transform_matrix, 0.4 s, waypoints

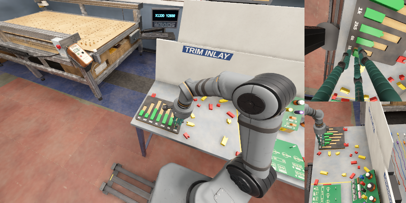R 391 175 50, 0 0 -100, 52 85 0, 27. Base. Camera 12 196 680, 60 23 -77, 35 -94 0
matrix: -0.853 0.523 -0.001 0.391 0.523 0.853 0.003 0.175 0.003 0.002 -1.000 0.050; gripper: 0.027
base: 0.000 0.000 0.000

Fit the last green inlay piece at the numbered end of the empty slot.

matrix: -0.852 0.523 -0.002 0.391 0.523 0.852 0.005 0.175 0.004 0.004 -1.000 0.047; gripper: 0.024
